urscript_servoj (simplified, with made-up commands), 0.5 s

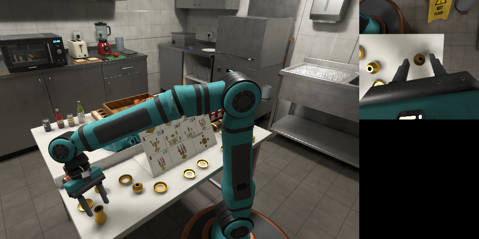R joints -43 3 109 17 88 39, 405 414 70, -44 0 -90, 0 100 0, 52. Base. Camera -90 655 663, 51 -72 -47, -81 -58 2
servoj([-0.7534, 0.0511, 1.8938, 0.3027, 1.5367, 0.6889])
rq_move(133)
set_base([0.000, 0.000, 0.0000])

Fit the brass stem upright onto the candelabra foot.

servoj([-0.7597, 0.0498, 1.9164, 0.3050, 1.5139, 0.6883])
